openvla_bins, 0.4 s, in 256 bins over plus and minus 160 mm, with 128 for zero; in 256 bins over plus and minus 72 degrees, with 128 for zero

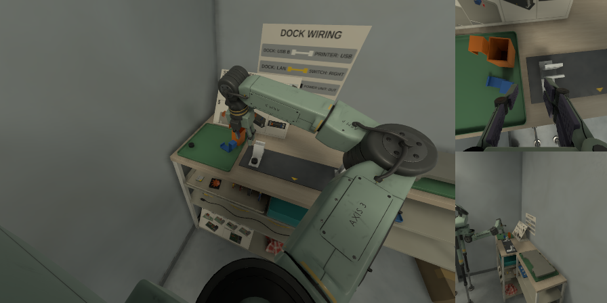R 69 -59 622, 21 52 83, 86 30 -41, 47. Base. Head 23 42. Camera 1346, 0 -74 -68

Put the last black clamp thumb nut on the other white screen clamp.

53 113 145 115 96 106 100 128 128 128 128 128
